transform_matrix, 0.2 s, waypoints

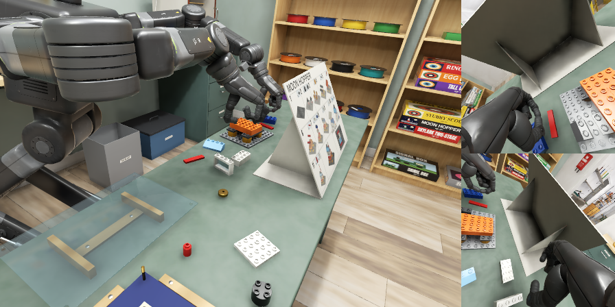R 532 -101 897, 1 -1 -100, 98 20 0, 24, tips 17 19 106, 16 74 108, 6 43 74, -10 40 66, -22 39 59. L 638 226 822, 0 0 -100, -90 44 0, 0, tips 18 -40 106, 20 -51 108, 7 -43 72, -10 -41 64, -22 -40 58. Base. Camera 492 -760 1173, 1 87 -49, 100 3 8
right matrix: -0.201 0.980 0.006 0.532 0.980 0.201 -0.006 -0.101 -0.008 0.005 -1.000 0.897; gripper: 0.024; thumb: 0.017 0.019 0.106; index: 0.016 0.074 0.108; middle: 0.006 0.043 0.074; ring: -0.010 0.040 0.066; little: -0.022 0.039 0.059
left matrix: -0.443 -0.897 -0.001 0.638 -0.897 0.443 -0.005 0.226 0.005 -0.001 -1.000 0.822; gripper: 0.000; thumb: 0.018 -0.040 0.106; index: 0.020 -0.051 0.108; middle: 0.007 -0.043 0.072; ring: -0.010 -0.041 0.064; little: -0.022 -0.040 0.058
base: 0.000 0.000 0.000

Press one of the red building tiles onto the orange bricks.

right matrix: -0.201 0.980 0.006 0.532 0.980 0.201 -0.007 -0.101 -0.008 0.004 -1.000 0.897; thumb: 0.016 0.019 0.107; index: 0.016 0.075 0.108; middle: 0.006 0.043 0.073; ring: -0.010 0.041 0.066; little: -0.021 0.039 0.058
left matrix: -0.440 -0.898 -0.001 0.638 -0.898 0.440 -0.005 0.226 0.005 -0.002 -1.000 0.806; thumb: 0.018 -0.041 0.105; index: 0.020 -0.049 0.106; middle: 0.007 -0.043 0.069; ring: -0.010 -0.041 0.061; little: -0.021 -0.039 0.056
